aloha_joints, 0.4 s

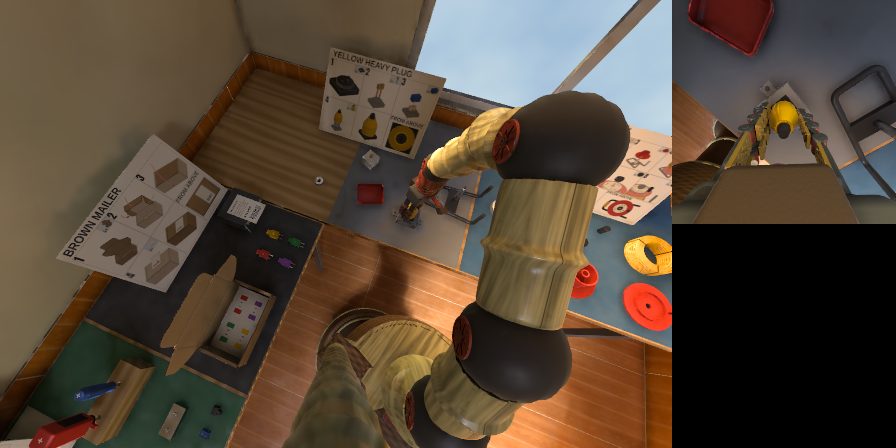R joints -32 33 19 104 0 25 -40, 484 288 844, 0 0 -100, 95 -30 0, 42. Torso joints 255. Base. Camera 20 233 1720, 27 24 -93, 66 -75 0
[-0.564, 0.570, 0.324, 1.813, 0.003, 0.431, -0.705, 0.32, 0.255, 0.000, 0.000, 0.000]

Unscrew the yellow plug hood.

[-0.564, 0.561, 0.339, 1.806, 0.002, 0.434, -1.567, 0.25, 0.255, 0.000, 0.000, 0.000]
